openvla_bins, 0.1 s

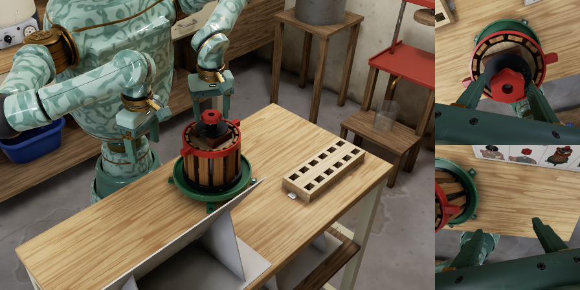R -175 6 1081, 1 79 62, -46 55 -70, 80. L -16 -79 1213, 1 79 62, -98 14 -17, 66. Base. Camera 921, -1 -79 -61

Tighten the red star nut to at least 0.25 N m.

128 128 128 128 128 128 184 128 128 128 127 96 103 153 128 128 128
